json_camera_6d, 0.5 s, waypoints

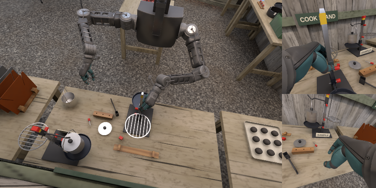R -369 -93 1043, 18 69 70, -65 62 -44, 19, tips 15 23 125, 15 71 126, 7 44 74, -10 40 66. L 1 82 942, -58 57 59, 16 -63 76, 22, tips 17 -30 124, 23 -69 126, 6 -66 126, -11 -43 56. Base. Camera 1063, 7 -53 -84
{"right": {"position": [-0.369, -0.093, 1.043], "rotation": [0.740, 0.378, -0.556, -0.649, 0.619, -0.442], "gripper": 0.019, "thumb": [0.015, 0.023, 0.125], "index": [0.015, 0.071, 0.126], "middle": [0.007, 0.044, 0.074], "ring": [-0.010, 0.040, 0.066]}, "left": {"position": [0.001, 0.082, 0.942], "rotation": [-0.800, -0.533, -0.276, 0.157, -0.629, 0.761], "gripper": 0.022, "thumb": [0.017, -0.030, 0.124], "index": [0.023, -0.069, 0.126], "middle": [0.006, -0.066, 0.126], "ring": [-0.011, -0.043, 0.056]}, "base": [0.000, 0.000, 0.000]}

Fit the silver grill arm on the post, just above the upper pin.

{"right": {"position": [-0.369, -0.093, 1.043], "rotation": [0.740, 0.377, -0.557, -0.649, 0.618, -0.443], "gripper": 0.019, "thumb": [0.015, 0.023, 0.125], "index": [0.015, 0.070, 0.126], "middle": [0.007, 0.044, 0.074], "ring": [-0.010, 0.040, 0.065]}, "left": {"position": [0.001, 0.084, 0.946], "rotation": [-0.802, -0.527, -0.281, 0.148, -0.631, 0.762], "gripper": 0.007, "thumb": [0.018, -0.050, 0.117], "index": [0.022, -0.058, 0.123], "middle": [0.006, -0.056, 0.122], "ring": [-0.010, -0.042, 0.056]}, "base": [0.000, 0.000, 0.000]}
